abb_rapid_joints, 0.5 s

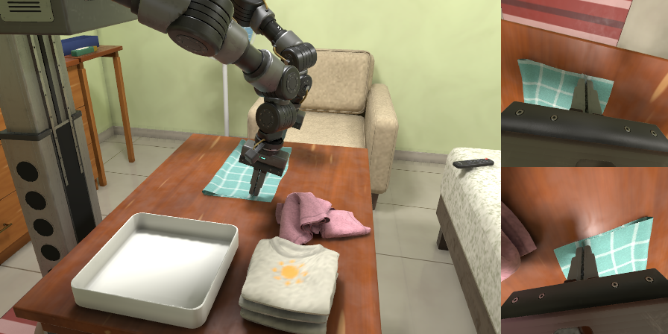R joints 69 -3 -124 48 -58 17 65, 498 -80 22, -24 3 -97, -96 11 24, 2. L joints 69 11 -121 44 -63 16 33, 531 248 22, -24 3 -97, 96 -11 -24, 2. Torso joints 857. Camera 615 -944 510, -13 89 -44, 99 15 0
T_ROB_R: MoveAbsJ [69.4,-3.4,-124.1,47.9,-57.9,17.5,64.9], vmax, fine, tool0;
T_ROB_R: g_MoveTo 1.9;
T_ROB_L: MoveAbsJ [69.1,10.7,-120.7,43.8,-62.8,15.9,32.6], vmax, fine, tool0;
T_ROB_L: g_MoveTo 1.8;
Set_torso [857.3];

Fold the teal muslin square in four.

T_ROB_R: MoveAbsJ [69.3,-4.6,-125.2,45.7,-58.3,18.8,64.0], vmax, fine, tool0;
T_ROB_R: g_MoveTo 41.9;
T_ROB_L: MoveAbsJ [68.7,9.9,-121.6,41.5,-62.9,17.6,31.5], vmax, fine, tool0;
T_ROB_L: g_MoveTo 41.8;
